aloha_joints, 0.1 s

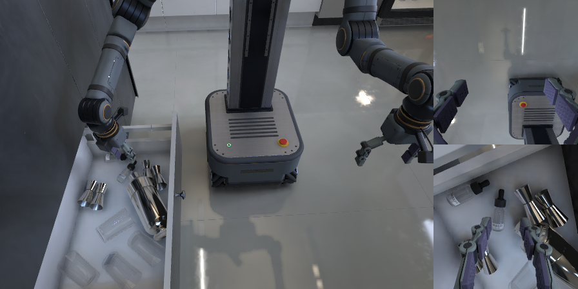R joints -5 41 71 46 -78 9, 335 -482 111, -12 7 -99, 38 92 2, 44. L joints 23 0 86 0 -109 0, 532 216 281, 0 0 -100, 0 -100 0, 106. Torso joints 506. Camera 941 -218 860, -65 4 -76, 6 100 0
[0.410, 0.001, 1.497, -0.001, -1.905, -0.001, 1.00, -0.095, 0.712, 1.239, 0.806, -1.365, 0.152, 0.41, 0.506]

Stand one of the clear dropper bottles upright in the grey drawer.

[0.410, 0.000, 1.496, -0.001, -1.905, -0.001, 1.00, -0.009, 0.643, 1.047, 0.743, -1.312, 0.129, 0.38, 0.506]
